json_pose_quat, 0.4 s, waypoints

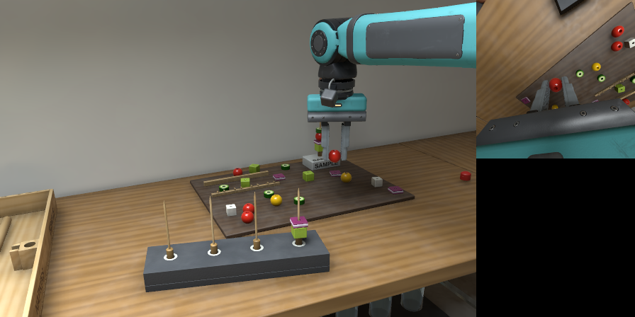R 621 255 144, 0 0 -100, 18 98 0, 25. Base. Camera -182 475 419, 95 -3 -32, -4 -100 -5
{"arm": {"position": [0.621, 0.255, 0.144], "rotation": [0.002, 0.093, 0.996, -0.002], "gripper": 0.025}, "base": [0.000, 0.000, 0.000]}

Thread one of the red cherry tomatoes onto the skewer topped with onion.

{"arm": {"position": [0.471, 0.353, 0.173], "rotation": [-0.001, 0.093, 0.996, 0.001], "gripper": 0.023}}
